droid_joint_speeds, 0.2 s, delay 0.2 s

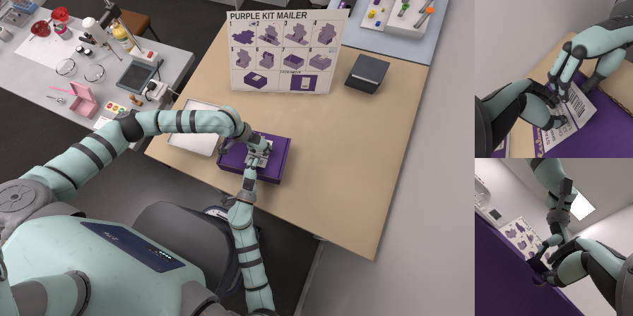R joints -7 17 -38 112 -78 -38 101, 415 -96 909, 84 10 -53, 52 7 85, 16, tips 13 23 104, 17 52 105, 3 52 105. L joints 63 19 -64 80 85 -62 5, 456 -93 900, 1 0 -100, -22 98 0, 24, tips 13 -21 104, 18 -58 105, 4 -57 105. Torso joints 307. Base. Camera 223 -221 1623, 24 25 -94, 43 -89 -13

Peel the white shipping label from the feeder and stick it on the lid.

[-0.07, 0.02, -0.02, 0.10, 0.01, -0.01, -0.05, 0.81, -0.004, 0.005, 0.000, 0.000, 0.000, 0.000, 0.000, 0.000, 0.000, 0.00, 0.00, 0.00, 0.01, -0.01, 0.00, 0.01, 0.67, 0.000, 0.000, 0.000, 0.000, 0.000, 0.000, -0.002, -0.007, 0.002, 0.000, 0.000, 0.000, 0.00]
